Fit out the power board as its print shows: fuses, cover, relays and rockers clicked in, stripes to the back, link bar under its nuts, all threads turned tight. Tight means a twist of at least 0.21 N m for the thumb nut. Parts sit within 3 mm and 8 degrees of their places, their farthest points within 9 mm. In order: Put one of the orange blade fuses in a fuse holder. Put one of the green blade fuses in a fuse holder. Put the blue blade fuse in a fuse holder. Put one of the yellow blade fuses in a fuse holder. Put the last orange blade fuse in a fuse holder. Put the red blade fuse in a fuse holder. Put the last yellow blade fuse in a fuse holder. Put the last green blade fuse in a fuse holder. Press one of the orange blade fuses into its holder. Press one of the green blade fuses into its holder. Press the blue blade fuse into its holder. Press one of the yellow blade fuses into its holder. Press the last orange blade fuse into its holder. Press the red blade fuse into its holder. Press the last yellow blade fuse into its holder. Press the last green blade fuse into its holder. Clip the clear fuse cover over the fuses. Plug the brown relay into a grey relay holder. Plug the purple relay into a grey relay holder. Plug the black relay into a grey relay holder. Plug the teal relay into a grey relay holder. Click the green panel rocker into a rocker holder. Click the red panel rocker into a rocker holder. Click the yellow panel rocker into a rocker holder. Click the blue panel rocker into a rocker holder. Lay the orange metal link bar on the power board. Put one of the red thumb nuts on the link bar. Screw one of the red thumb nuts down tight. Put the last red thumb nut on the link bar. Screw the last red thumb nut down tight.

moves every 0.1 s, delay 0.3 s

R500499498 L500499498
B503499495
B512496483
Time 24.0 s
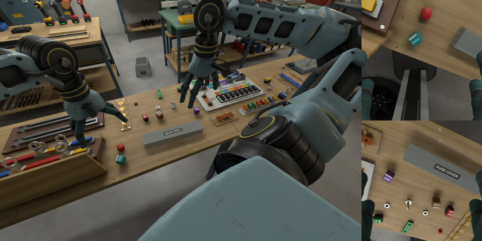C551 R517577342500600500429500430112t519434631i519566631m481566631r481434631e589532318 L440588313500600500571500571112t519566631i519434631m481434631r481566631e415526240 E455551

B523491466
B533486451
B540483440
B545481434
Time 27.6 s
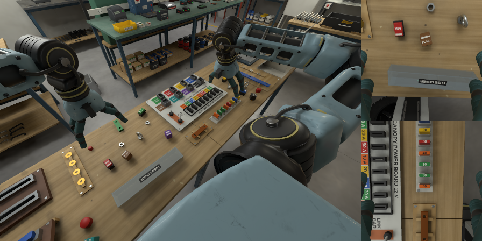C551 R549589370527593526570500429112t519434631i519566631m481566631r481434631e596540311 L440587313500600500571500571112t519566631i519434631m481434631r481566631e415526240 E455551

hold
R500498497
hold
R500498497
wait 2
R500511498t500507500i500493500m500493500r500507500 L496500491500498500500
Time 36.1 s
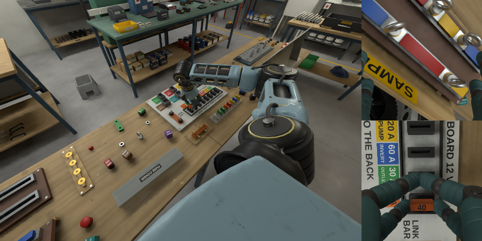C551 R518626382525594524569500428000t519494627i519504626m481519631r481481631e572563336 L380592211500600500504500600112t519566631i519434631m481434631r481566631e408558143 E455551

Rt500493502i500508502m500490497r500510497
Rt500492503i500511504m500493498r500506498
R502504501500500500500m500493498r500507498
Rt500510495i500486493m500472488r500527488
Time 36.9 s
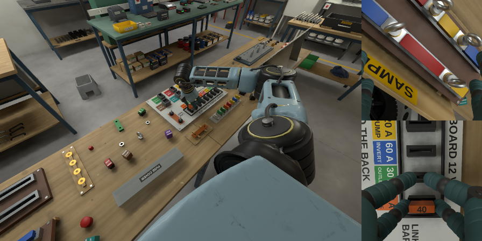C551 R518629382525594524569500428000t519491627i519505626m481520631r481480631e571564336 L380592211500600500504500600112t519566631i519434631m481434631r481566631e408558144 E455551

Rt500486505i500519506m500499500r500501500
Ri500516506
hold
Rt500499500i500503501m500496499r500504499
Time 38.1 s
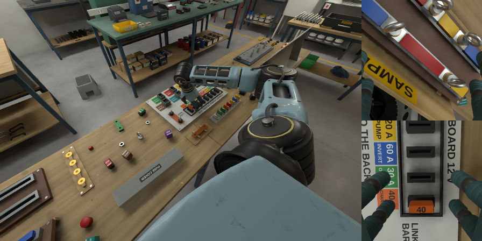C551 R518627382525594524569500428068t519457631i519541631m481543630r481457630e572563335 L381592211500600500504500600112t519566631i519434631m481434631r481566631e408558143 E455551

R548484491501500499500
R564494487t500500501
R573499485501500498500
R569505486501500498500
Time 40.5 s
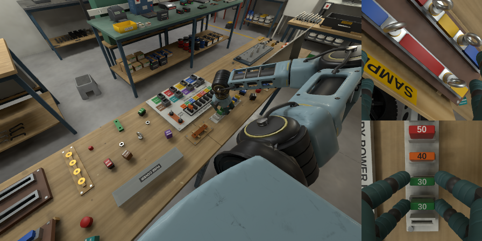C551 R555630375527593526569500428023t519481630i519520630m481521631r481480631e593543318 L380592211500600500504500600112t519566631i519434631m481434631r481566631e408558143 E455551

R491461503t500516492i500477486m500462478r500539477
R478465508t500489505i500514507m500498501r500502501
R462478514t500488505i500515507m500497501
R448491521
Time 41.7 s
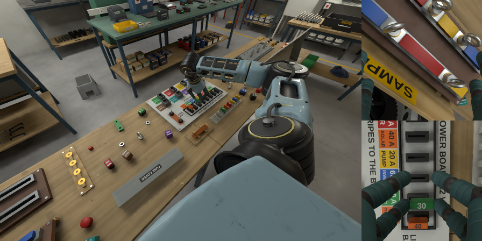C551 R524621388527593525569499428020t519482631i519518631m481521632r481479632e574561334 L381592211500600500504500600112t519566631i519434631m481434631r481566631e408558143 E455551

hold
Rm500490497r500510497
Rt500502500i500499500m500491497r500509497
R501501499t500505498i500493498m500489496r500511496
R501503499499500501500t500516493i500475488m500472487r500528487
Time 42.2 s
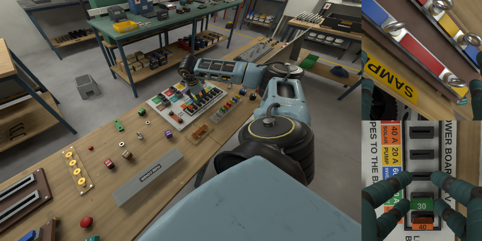C551 R523622388527593526569500428019t519483631i519517631m481520632r481480632e574561335 L380592211500600500504500600112t519566631i519434631m481434631r481566631e408558143 E455551

R501506499t500527484i500461473m500456471r500544471
R501510499t500529480i500460464m500449457r500551458
R501512499t500521485i500470473m500451462r500549462
R501513500t500516490i500476481m500457471r500543471
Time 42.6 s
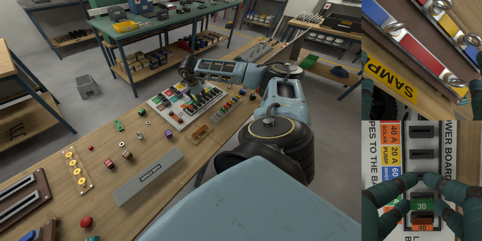C551 R523623388527593525569500428000t519493627i519503626m481519631r481481631e574561335 L380592211500600500504500600112t519566631i519434631m481434631r481566631e408558143 E455551

R501511500t500510494i500484488m500463479r500536479
R501511500t500504497i500492494m500471486r500528486
Rt500498500i500501499m500480492r500520492
Rt500492503i500510504m500490497r500510497
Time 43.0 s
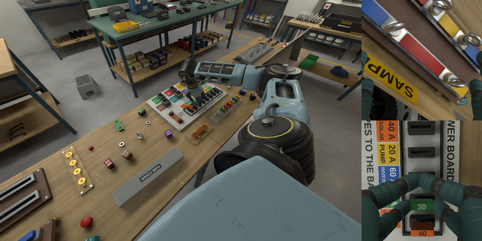C551 R524627388526593525569500428000t519493626i519503625m481519631r481481631e573562335 L380592211500600500504500600112t519566631i519434631m481434631r481566631e408558144 E455551

R502507500t500490504i500513505m500493499r500507499
Rt500501500i500499500m500481493r500518494
Rt500519490i500475484m500461478r500538478
R501500499t500531479i500460465m500449458r500551459
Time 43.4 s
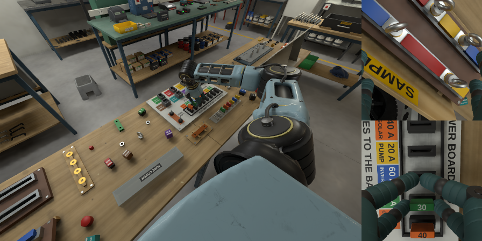C551 R523628389526593525569500428004t519488628i519508627m481520631r481480631e573563336 L380592212500600500504500600112t519566631i519434631m481434631r481566631e408558144 E455551

Rt500524483i500468469m500450459r500550460
R501499499t500512492i500481485m500460475r500540476
R501498500t500495502i500504502m500483494r500517494
Rt500485506i500520508m500499500r500502500
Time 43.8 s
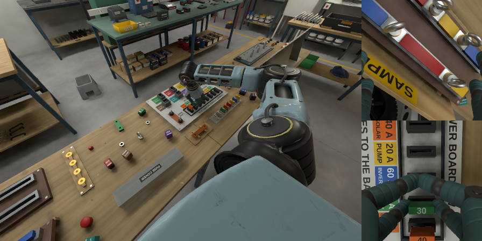C551 R524629388526593525569500428000t519493625i519502623m481519631r481481631e573563335 L380592211500600500504500600112t519566631i519434631m481434631r481566631e408558143 E455551

Rt500485506i500520508m500499500r500501500
Rt500490503i500515505r500502499
Rt500498501m500497499r500503499
Rt500501500i500501500r500504499
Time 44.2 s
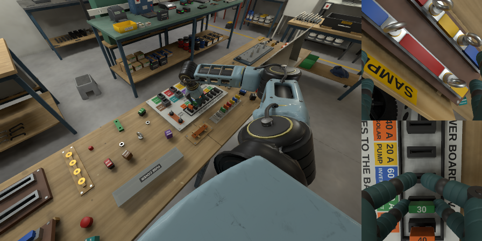C551 R524629388526593525569500428011t519484629i519511628m481521632r481479632e573563335 L381592211500600500504500600112t519566631i519434631m481434631r481566631e408558143 E455551

Rt500491500i500510500m500508499r500493499
Rt500479500i500521500m500522498r500479499
R501495499t500478500i500523500m500527498r500473498
R501486499i500516500m500517499r500482499
R503475500m500507500r500493500
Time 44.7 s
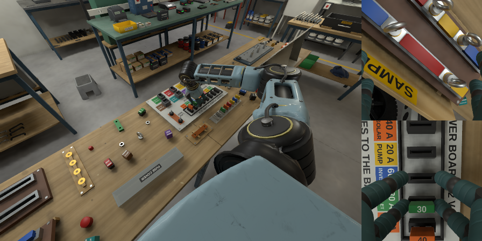C551 R524629388526593525569500428036t519474631i519525631m481524631r481476631e573563335 L381592211500600500504500600112t519566631i519434631m481434631r481566631e408558143 E455551

R510467501t500499500
R522467504i500501500
R540477507i500499500
R558489511i500499500m500499500
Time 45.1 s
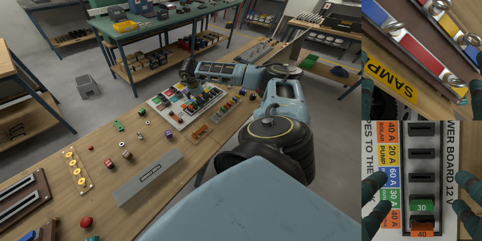C551 R524625388526593525569500428072t519455631i519544631m481545630r481455631e574562334 L381592211500600500504500600112t519566631i519434631m481434631r481566631e408558143 E455551

R571497514500500499500
R578499515
R582499516
R580499515501500499500
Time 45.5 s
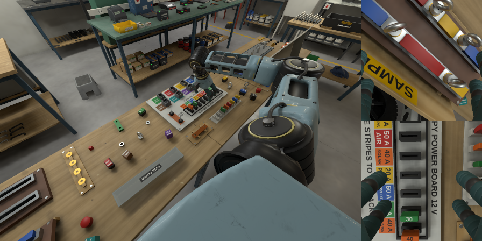C551 R536616391526593525569500428072t519456631i519544631m481545631r481456631e582555330 L381592211500600500504500600112t519566631i519434631m481434631r481566631e408558143 E455551

R572502513
R559508511
R541518507
R524524504
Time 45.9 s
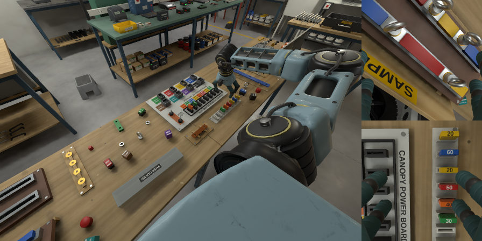C551 R564616397527593525569500428072t519456631i519544631m481544631r481456631e591546321 L380592211500600500504500600112t519566631i519434631m481434631r481566631e408558143 E455551

R510521501
R503512499
hold
hold
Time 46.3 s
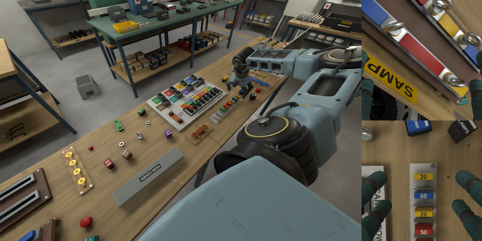C551 R581622400527593526569500428072t519456631i519544631m481544631r481456631e592544319 L380592211500600500504500600112t519566631i519434631m481434631r481566631e408558143 E455551

hold
hold
R500505500t500501500i500498500m500497501r500502500
R500510500t500511500i500488500m500487501r500512500
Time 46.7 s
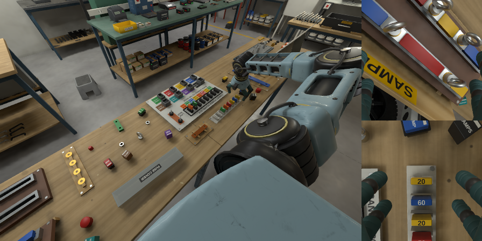C551 R582625400527593526569500428072t519456631i519544631m481544631r481456631e592545320 L380592211500600500504500600112t519566631i519434631m481434631r481566631e408558143 E455551

R500514499
R499513498t500511500i500488500m500489500r500512500
R499509498t500512500i500488500m500488500r500512500
Rt500512500i500488500m500487500r500512500
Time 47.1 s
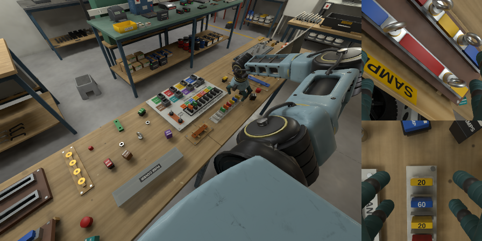C551 R582628400527593526569499428056t519464632i519536631m481535632r481464631e591546320 L380592211500600500504500600112t519566631i519434631m481434631r481566631e408558143 E455551

R501500499t500513500i500488500m500488500r500512500
R501497499t500506498i500491498m500491497r500509498
R501488499t500518493i500474489m500473488r500527489
R499478499t500526486i500462477m500460475r500540476
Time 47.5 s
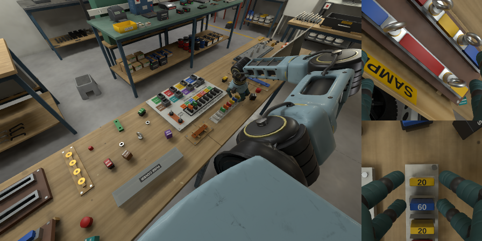C551 R582630400527593526569500428028t519478632i519523631m481522632r481477631e591547321 L380592211500600500504500600112t519566631i519434631m481434631r481566631e408558143 E455551

R494466498t500523488i500466478m500459475r500541475
R485461497t500511495i500483490m500464480r500536480
R469470496t500504499i500493497m500472487r500528487
R453484494t500488505i500517507m500499501r500503501
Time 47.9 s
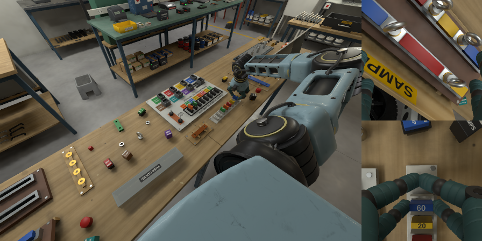C551 R582625400527593526569500428000t519493626i519503624m481519630r481480630e591545320 L380592211500600500504500600112t519566631i519434631m481434631r481566631e408558143 E455551

R438495492t500488505
R429498491r500504501
R425499491t500497501i500507502m500496499r500506499
R425501490i500502501m500495499
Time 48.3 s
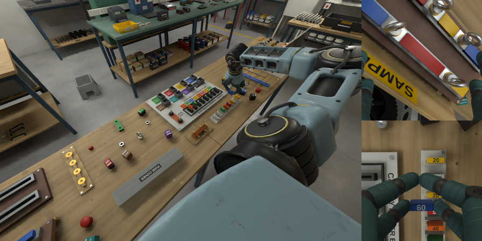C551 R566616399528593526569500428012t519484630i519512629m481521632r481479632e590546321 L380592211500600500504500600112t519566631i519434631m481434631r481566631e408558144 E455551

R433505491m500494499r500507498
R444510492e471524520
R463515495m500493498r500507498
R479517497t500501500i500499500m500492498r500508498
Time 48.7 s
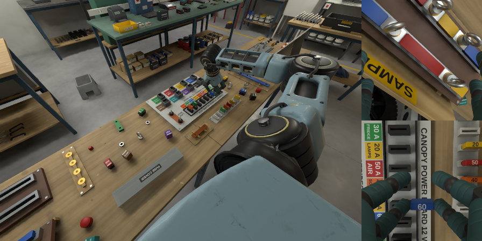C551 R543616396528593526569499428021t519481631i519519631m481521632r481479632e584553328 L380592211500600500504500600112t519566631i519434631m481434631r481566631e408558143 E455551

R492513498
Rm500491497r500509497
Rm500490497
Rr500510497
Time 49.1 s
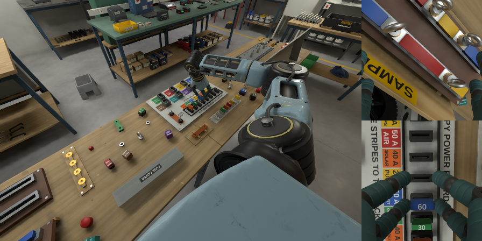C551 R530622394528593526569499428020t519482631i519518631m481521632r481480632e576560334 L381592211500600500504500600112t519566631i519434631m481434631r481566631e408558143 E455551

Rm500489497
Rt500505500i500495500m500493498r500506498
R501501498500500501500m500496499r500504499
R501503498t500505500m500497499r500503499
R501508498500500501500t500503499i500495498m500490497r500510497
R501511499t500512494i500481490m500474489r500526489
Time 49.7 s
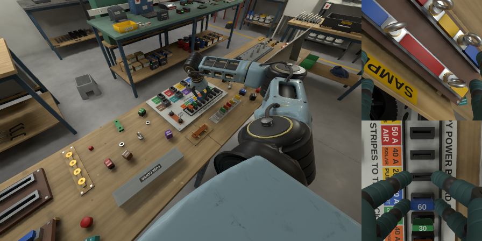C551 R530623394528593526569500428018t519483631i519517631m481521632r481480632e575561334 L380592211500600500504500600112t519566631i519434631m481434631r481566631e408558143 E455551

R501513499t500520488i500469480m500461478r500539478
R501513500t500520487i500470478m500457473r500543473
R501511500t500514492i500478485m500461477r500539477
R501510500t500507495i500487491m500469484r500531484
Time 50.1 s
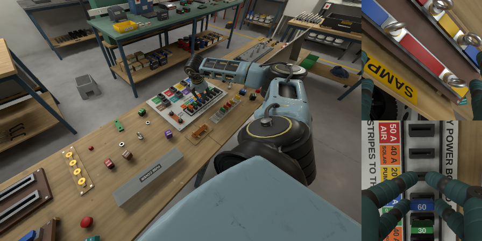C551 R530625394527593526569500428001t519491629i519508628m481520632r481480632e575561334 L380592211500600500504500600112t519566631i519434631m481434631r481566631e408558143 E455551

R501508500t500501499i500495497m500478491r500523491
Rt500495502i500505502m500487496r500513496
Rt500492503i500511504m500493498r500507498
hold
